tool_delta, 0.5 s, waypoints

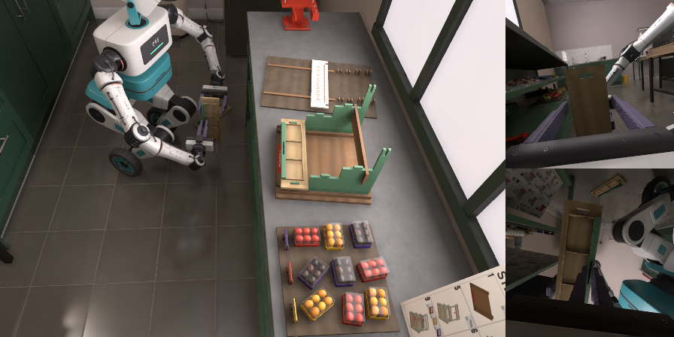R -196 1326 1309, 6 0 100, -100 1 6, 14. L -159 1258 1329, -7 0 -100, -100 0 7, 104. Base. Camera 1816, 3 79 61, 100 -4 0

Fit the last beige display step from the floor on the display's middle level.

R499500500500500500486 L449497376492470509460 B500500500
